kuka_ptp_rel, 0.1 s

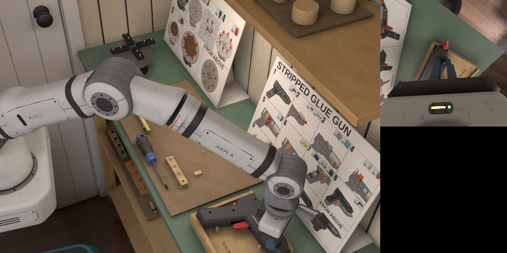R joints 34 55 62 0 64 -168, 641 -385 75, 0 0 -100, -72 -70 0, 14. Torso joints 520. Base. Camera 290 -936 1035, 20 69 -69, 96 -27 0

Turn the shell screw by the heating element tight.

PTP_REL {A1 -0.01, A2 -0.03, A3 -0.02, A4 -0.01, A5 0.05, A6 -0.08}
GRIP(0.0)
